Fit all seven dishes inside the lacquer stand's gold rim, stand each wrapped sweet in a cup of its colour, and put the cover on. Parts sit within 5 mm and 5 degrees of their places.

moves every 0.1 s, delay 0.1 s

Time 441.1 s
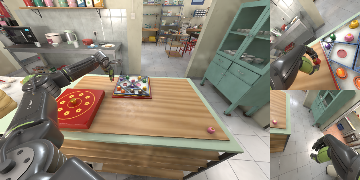C538 R631559233500600501567500574015t515532625i521562625m504562625r488562622l473564609e613555152 L462593402500600500507500400023t515472625i523433626m506434625r490459562l478460556e412555321 E527539

L547500502l501500500e530497517
L543499501t501497499r500500499e529497515
L532499501
L521499501r500500501
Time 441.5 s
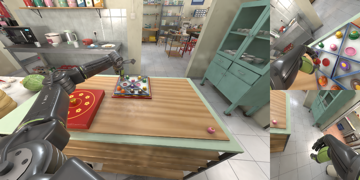C538 R631559233500600501567500574015t515532625i521562625m504562625r488562622l473564609e613555152 L480593403500600500507500400023t516472624i523433626m506434625r490459562l479460556e424554327 E527539

L509500500t500496499i500502499r500500501
Lr500500499
hold
Ll500500499
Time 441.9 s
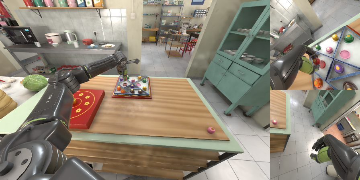C538 R631559233500600501567500574015t515532625i521562625m504562625r488562622l473564609e613555152 L483593403500600500507500400023t516471624i524433625m506434625r490459561l479460556e426554328 E527539

Lt500495499i500503500m500503499
Lr500499499
Lt500494499r500499498l500499499
Lt500495499
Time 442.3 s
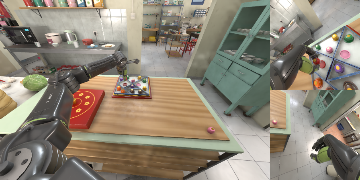C538 R631559233500600501567500574015t515532625i521562625m504562625r488562622l473564609e613555152 L483593403500600500507500400022t515471624i524433626m506434625r490458560l479460555e426554328 E527539

Lt500496499i500502499
hold
Lt500497499m500502499r500500501
L498499499i499501500l501501501
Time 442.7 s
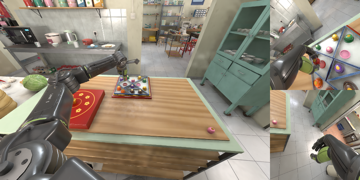C538 R631559233500600501567500574015t515532625i521562625m504562625r488562622l473564609e613555152 L483593403500600500507500400023t515472624i524433625m506434625r490458560l478459554e426554328 E527539

Lt500495499
Lt500493499i499502500m500503500
Li500503499m500503499r500500499l500499499
Lr500500498l500499498
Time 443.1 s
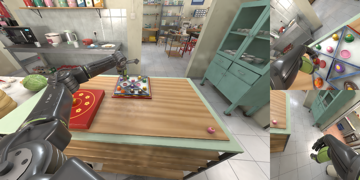C538 R631559233500600501567500574015t515532625i521562625m504562625r488562622l473564609e613555152 L482593403500600500507500400022t515471624i524433625m507434626r490458560l479460555e426554328 E527539

L500501500t500496499i500502499
L500505500m499502499r499500500l500501500
L499509499t500497499r500500501
L499513499t501496499l500500501
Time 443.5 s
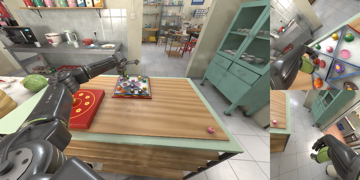C538 R631559233500600501567500574015t515532625i521562625m504562625r488562622l473564609e613555152 L482596403500600500507500400023t515471624i524433625m506434625r490459559l478460554e426555327 E527539

L499515499t501495499
L499516499500500501500t501494499i500503500m500503500
L499513499t500493499r500500499l500500499
L499510499500501500500m500503499
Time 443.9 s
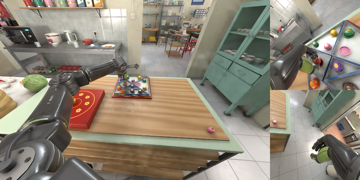C538 R631559233500600501567500574015t515532625i521562625m504562625r488562622l473564609e613555152 L482602403499600500507500400022t515471624i524433625m506434626r490458560l478460554e425558327 E527539

L499507499t500497499i499502499m500502499
Lt500501500i500500499m500500499r500500501l500500501
L500499499t500502500i500497500m500498500r500500501
Lt500503500i500496500m500496500
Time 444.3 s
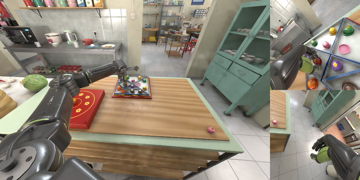C538 R631559233500600501567500574015t515532625i521562625m504562625r488562622l473564609e613555152 L482604402499600500506500400024t515472625i524432625m506434625r490458560l478460554e425559327 E527539

hold
Lt500503500i499500500r500500502l500500501
Li500501500l500500502
L500495499t500505500i500497500m500496500
L501488498r500500502l500500502
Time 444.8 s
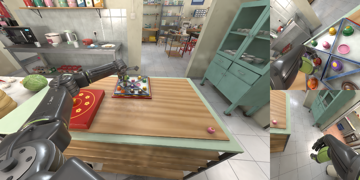C538 R631559233500600501567500574015t515532625i521562625m504562625r488562622l473564609e613555152 L482604402499600500506500400030t515476625i524430625m506430625r490459562l478460556e425559327 E527539

L508480493500503500500m501497500
L518474485500509500500r500500502l501500502
L529476476500514500500r500501503l501501503e501490501
L537485470500517500500l501501502e504493502
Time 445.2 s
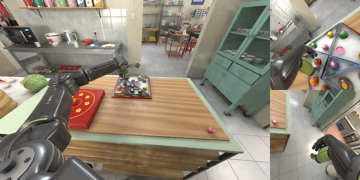C538 R631559233500600501567500574015t515532625i521562625m504562625r488562622l473564609e613555152 L487595398499600500497500400038t515480625i524427625m507427625r490459564l478460558e425555327 E527539

L543495465499519500500e505497502
L545499464499520500500
L544499464499521500500
L544500463499521499500
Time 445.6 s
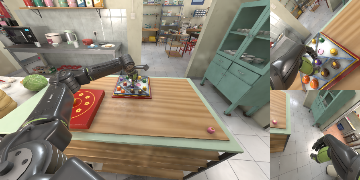C538 R631559233500600501567500574015t515532625i521562625m504562625r488562622l473564609e613555153 L506593383499600500469500405038t515480625i524427625m507427625r490460566l479461560e429555329 E527539

L544500463500520499500
L544499464500520499500e520499506
L544499464499521500500
L544499464499521500500
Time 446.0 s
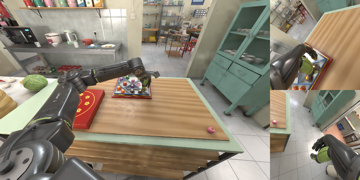C538 R631559233500600501567500574015t515532625i521562625m504562625r488562622l473564609e613555153 L525593367499600500441500419038t515480625i524427625m507427625r490460566l479461560e437555331 E527539

L544500463500520499500
L543500463500520499500
L544499464500521499500e532499503
L544499464500521500500
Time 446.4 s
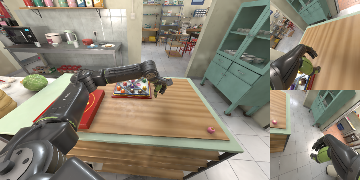C538 R631559233500600501567500574015t515532625i521562625m504562625r488562622l473564609e613555153 L544593351499600500419500441038t515480625i524427625m507427625r490460566l479461560e450556333 E527539

L543499464500520500500
L543500464499520499500
L543499464499520499500
L543499463500520499500e543500493
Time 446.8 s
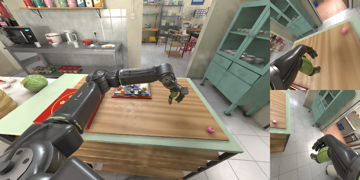C538 R631559233500600501567500574015t515532625i521562625m504562625r488562622l473564609e613555153 L563593335499600500405499468038t515480625i524427625m507427625r490460566l479461560e467557332 E527539

L543499463500521500500e543498490
L543499464500521499500
L543499464500520499500
L543500464500519499500
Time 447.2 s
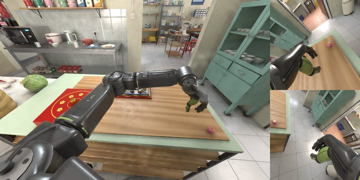C538 R630559233500600501567500574015t515532625i521562625m504562625r488562622l473564609e613555153 L582593319499600500400499499038t515480625i524427625m507427625r490460566l479461560e486557326 E527539

L539505467500518499500e544499477
Re499500499 L532514472500516499500e535492480
L522519481501511499500e524495484
L510520491501505499500e513505491
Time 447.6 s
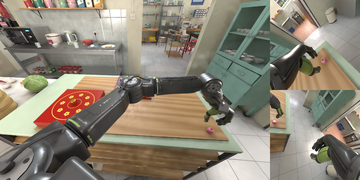C538 R630560233500600500567500574015t515532625i521562625m504562625r488562622l473564609e612555153 L598598305499600499403499525038t515480625i524427625m507426625r490460566l479461560e501556318 E527539

L503513497500502499500
hold
hold
hold
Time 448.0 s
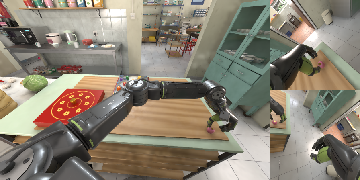C538 R630559233500600501567500574015t515532625i521562625m504562625r488562622l473564609e612555153 L600603304500600500404500528038t515480625i524427625m507426625r490460566l479461560e502558317 E527539

hold
hold
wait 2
L494504499
L491509499t500494500i500504500m500505500
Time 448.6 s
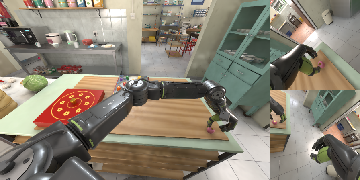C538 R630559233500600501567500574015t515532625i521562625m504562625r488562622l473564609e612555153 L599604304500600500404500528038t515480625i524427625m507426625r490460566l479461560e501558317 E527539

L492512499
L496511499t500495500i500504500m500505500
L498508500t500496500i500504500m500504500
Li500504500
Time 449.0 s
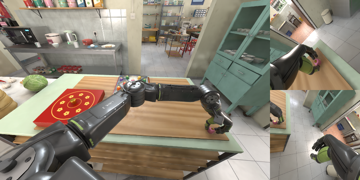C538 R630559233500600501567500574015t515532625i521562625m504562625r488562622l473564609e612555153 L598608304500600500404500528026t515473625i524432625m507433625r490460566l479461560e500561318 E527539

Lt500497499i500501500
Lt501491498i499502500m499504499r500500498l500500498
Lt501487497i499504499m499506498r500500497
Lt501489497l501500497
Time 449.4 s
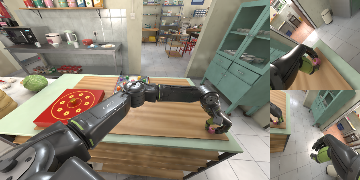C538 R630559233500600501567500574015t515532625i521562625m504562625r488562622l473564609e612555153 L598609304500600500404500528022t515470624i523433625m506434625r490460564l479461558e499561318 E527539

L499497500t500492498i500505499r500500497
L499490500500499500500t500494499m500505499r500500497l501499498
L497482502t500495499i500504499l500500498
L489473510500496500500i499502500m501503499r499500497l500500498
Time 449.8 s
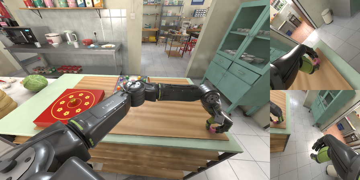C538 R630559233500600501567500574015t515532625i521562625m504562625r488562622l473564609e612555153 L597605304499600500404499527022t515471624i524434625m506435625r491460561l479460555e499559319 E527539

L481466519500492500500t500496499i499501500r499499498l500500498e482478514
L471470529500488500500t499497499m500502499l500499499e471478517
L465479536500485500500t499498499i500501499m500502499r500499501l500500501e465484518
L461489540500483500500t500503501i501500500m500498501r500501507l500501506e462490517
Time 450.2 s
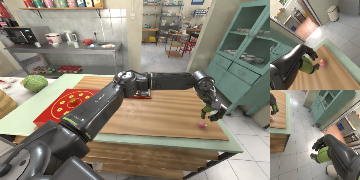C538 R630559233500600501567500574015t515532625i521562625m504562625r488562622l473564609e613555153 L586593316500600500401500510018t515468624i523435625m506436625r490459559l479460554e487551326 E527539

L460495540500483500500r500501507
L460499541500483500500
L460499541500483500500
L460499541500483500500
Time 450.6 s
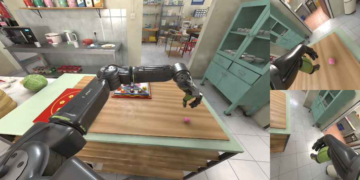C538 R630559233500600501567500574015t515532625i521562625m504562625r488562622l473564609e613555153 L570592334500600500401500484022t515472625i524434625m507434626r490460566l478461559e470549331 E527539

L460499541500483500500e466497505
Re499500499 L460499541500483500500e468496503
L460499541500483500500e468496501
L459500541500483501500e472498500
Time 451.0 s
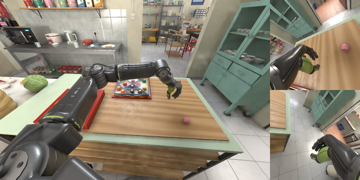C538 R631559233500600501567500574015t515532625i521562625m504562625r488562622l473564609e613555153 L553593352500600500409500459022t515472625i524434625m507434626r490460566l478461560e455549333 E527539

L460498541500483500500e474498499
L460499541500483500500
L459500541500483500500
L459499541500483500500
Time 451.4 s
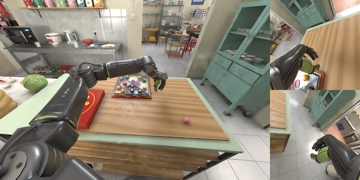C538 R631559233500600501567500574015t515532625i521562625m504562625r488562622l473564609e613555153 L537592370500600500422500438022t515472625i524434625m507434626r490460566l478461560e444549332 E527539

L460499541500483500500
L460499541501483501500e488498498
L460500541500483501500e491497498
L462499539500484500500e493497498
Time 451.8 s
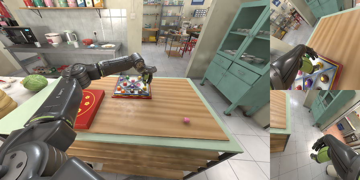C538 R631559233500600501567500574015t515532625i521562625m504562625r488562622l473564609e613555152 L520593388500600500440500420022t515472625i524434625m507434626r490460566l478461560e438549331 E527539

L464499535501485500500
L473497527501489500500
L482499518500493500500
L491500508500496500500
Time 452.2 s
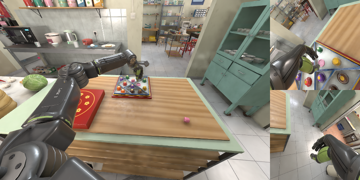C538 R631559233500600501567500574015t515532625i521562625m504562625r488562622l473564609e613555153 L509592400500600499455500411022t515472625i524434625m507434626r490460566l478461560e437548331 E527539

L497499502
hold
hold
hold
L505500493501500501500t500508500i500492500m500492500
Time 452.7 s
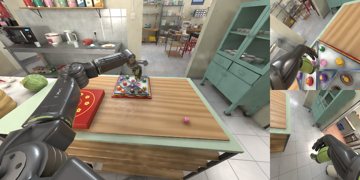C538 R631559233500600501567500574015t515532625i521562625m504562625r488562622l473564609e613555153 L508592401500600500456500410022t515472625i524434625m507434626r490460566l478461560e437548331 E527539

L512501485
L521502473501500502500
L528503464501500503500
L533503459502500504500e513493502
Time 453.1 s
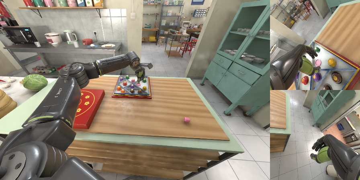C538 R631559233500600501567500574015t515532625i521562625m504562625r488562622l473564609e613555153 L516593390497600502456500410038t515479625i524427625m507427626r490460566l478461560e439548331 E527539

L534503457502500504500e516492502
L535503455501501503500e523493503
L535504455501501503500
L535504456501500504500
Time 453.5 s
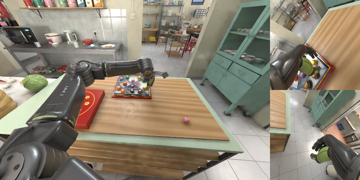C538 R631559233500600501567500574015t515532625i521562625m504562625r488562622l473564609e613555153 L531595372492600505456501410038t515480625i524426625m507426626r490460566l478461560e448545332 E527539

L535504456501500504500
L535504456501500504500
L534504456502500504500e542494496
L534503456502500503500
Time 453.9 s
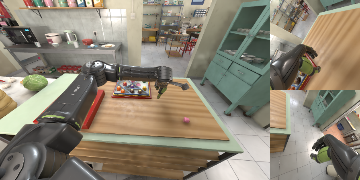C538 R631559233500600501567500574015t515532625i521562625m504562625r488562622l473564609e613555153 L546597353486599507456500410038t515480625i524426625m507426626r490460566l478461560e464544332 E527539

L534503456502500503500
L535504456501500504500
L534504456501500504500e550500483
L533503457502500503500e547498480
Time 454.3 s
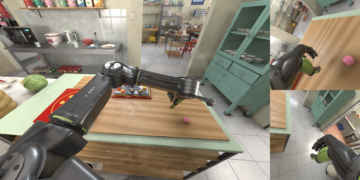C538 R630559233500600501567500574015t515532625i521562625m504562625r488562622l473564609e613555153 L560599334480598510456500410038t515480625i524426625m507426626r490460566l478461560e484544326 E527539

L530502461502500503500
L522502471501501503500e532509483
L514502481e520513489
L506500491500500500500e511510494
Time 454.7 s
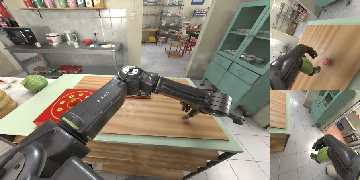C538 R630559233500600501567500574015t515532625i521562625m504562625r488562622l473564609e612555153 L570601321476596512456500410038t515480625i524426625m507426626r490460566l478461560e498547320 E527539

Le503503498
hold
hold
hold
L500500499502498503500
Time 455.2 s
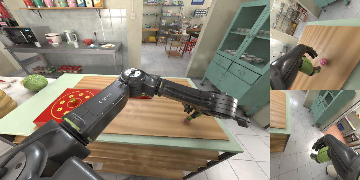C538 R630559233500600501567500574015t515532625i521562625m504562625r488562622l473564609e613555153 L571600320477597512456500410038t515480625i524426625m507426626r490460566l478461560e498547319 E527539

L502501498503496507500
L504501496505494512500
L505501496506492515500
L506502496506491516500
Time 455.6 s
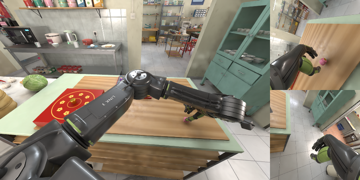C538 R630559233500600501567500574015t515532625i521562625m504562625r488562622l473564609e613555153 L572601319463592515462500407038t515480625i524426625m507426626r490460566l478461560e509547311 E527539

L504505496506492515500e531514467
L502510497504495510500e522519476
Re498499498 L500514498502497505500t500493500i500505500m500506500e511522487
L499514500e505520493
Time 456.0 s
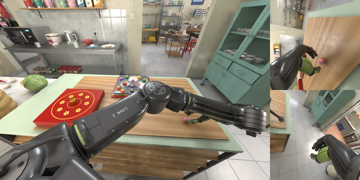C538 R630559233500600501567500574015t515532625i521562625m504562625r488562622l473564609e612555153 L573604318445582516472500404038t515479625i524427625m507427626r490460566l478461560e517555301 E527539

Re498501498 L498511500t500494500i500505500m500506500e502515497
L499505500t500499499m500501499e501507498
Lt500495499i499502500m500503499r500500499e502504498
Lt501490497i499504499m500505498r500500497l501500497
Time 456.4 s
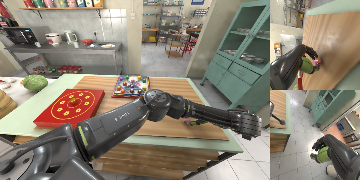C538 R630559233500600501567500574015t515532625i521562625m504562625r488562622l473564609e612555153 L573608318445582516473500404025t515473624i524432625m507433625r490460566l478461560e518559301 E527539

Lt502485496i499506498m499507498
Li499507498r500500497
Lt501489497r500500497l501500497
Lt501490498i499506499m500504499
